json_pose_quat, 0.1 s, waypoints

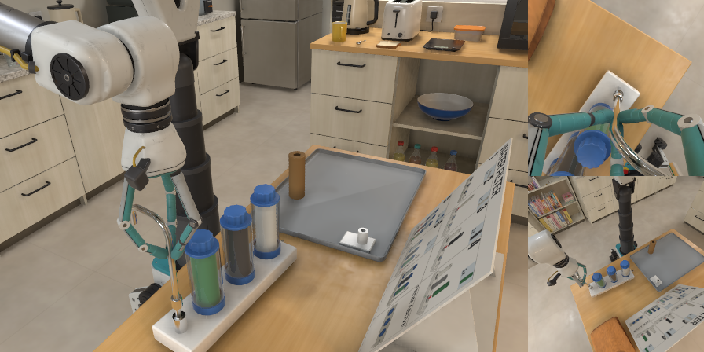R 454 -508 205, -1 0 -100, -100 -5 1, 4, tips 0 -9 198, 7 5 196, -6 5 196. Base. Camera 864 -853 609, -50 72 -48, 83 55 -3
{"arm": {"position": [0.454, -0.508, 0.205], "rotation": [0.001, 0.726, -0.687, -0.003], "gripper": 0.004, "thumb": [0.000, -0.009, 0.198], "index": [0.007, 0.005, 0.196], "middle": [-0.006, 0.005, 0.196]}, "base": [0.000, 0.000, 0.000]}

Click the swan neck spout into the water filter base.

{"arm": {"position": [0.453, -0.509, 0.196], "gripper": 0.012, "thumb": [0.000, 0.008, 0.191], "index": [-0.011, -0.008, 0.186], "middle": [0.012, -0.007, 0.186]}, "base": [0.000, 0.001, 0.000]}
